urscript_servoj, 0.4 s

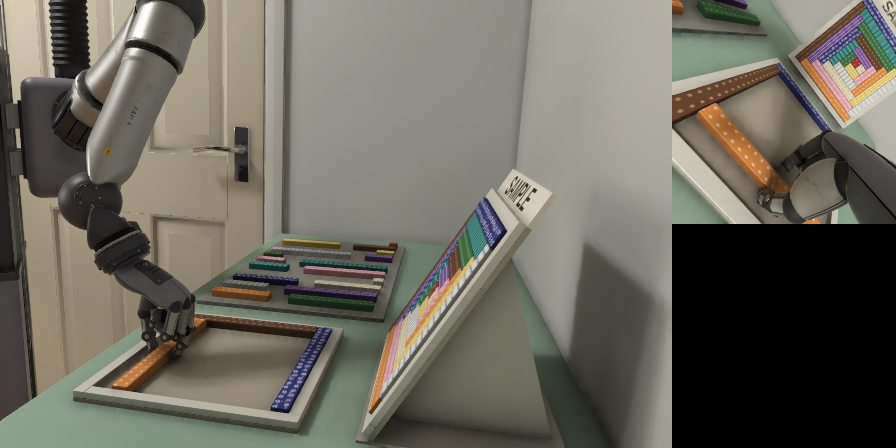R joints 149 43 -84 121 -71 51 37, 123 -524 18, -5 3 -100, 77 -63 -6, 11, tips 13 22 105, 13 53 105, 6 38 53, -8 36 47. Torso joints 720. Base. Camera 18 -1165 302, 46 87 -19, 89 -46 3
servoj([2.5930, 0.7579, -1.4693, 2.1119, -1.2412, 0.8879, 0.6524])
rq_move(220)
set_thumb([0.013, 0.022, 0.105])
set_index([0.013, 0.053, 0.105])
set_middle([0.006, 0.038, 0.053])
set_ring([-0.008, 0.036, 0.047])
set_torso([0.720])
set_base([0.000, 0.000, 0.0000])

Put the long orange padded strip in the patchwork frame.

servoj([2.5430, 0.6975, -1.4571, 2.1029, -1.4095, 0.7950, 0.8323])
rq_move(193)
set_thumb([0.013, 0.017, 0.105])
set_index([0.013, 0.063, 0.105])
set_middle([0.005, 0.036, 0.059])
set_ring([-0.008, 0.035, 0.051])
set_base([0.000, 0.000, 0.0002])
